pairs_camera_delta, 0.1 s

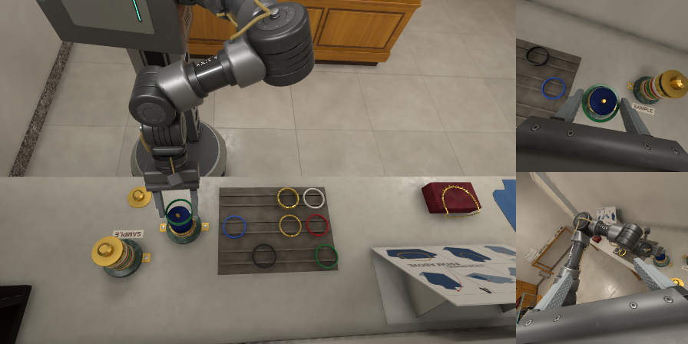R -310 -326 414, 83 46 33, -47 88 -5, 110. L -189 92 644, -2 86 51, -99 5 -13, 65. Base. Camera 765, 9 -45 -89

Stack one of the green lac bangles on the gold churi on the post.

R: position x=+1 y=+0 z=+0 | L: position x=-5 y=+3 z=-2 rotation rx=-0.7 ry=+0.3 rz=+0.4 grip=-3 | base forward=+0 left=+0 turn_left=+0.0
